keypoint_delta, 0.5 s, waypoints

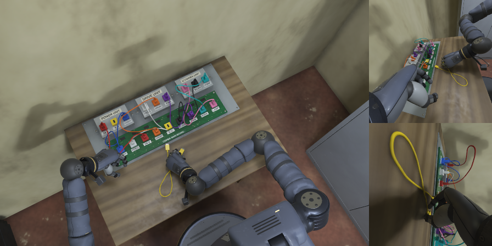R 15 1474 398, 22 72 66, -95 0 31, 6, tips 15 32 125, 16 62 125, 7 43 74, -10 39 65, -21 39 59. L -201 1308 304, 33 92 -20, -52 0 -85, 16, tips 15 -25 124, 15 -69 125, 7 -44 74, -10 -40 66, -21 -39 60. Base. Camera 1489, 2 94 35, 100 -3 0

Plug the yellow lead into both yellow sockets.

R498492495513476518499476522t500495500i499505501m500500500r500501501l500500499 L500500500502500504498500496t500500500i500500500m500500500r500500500l500500500 B500500500
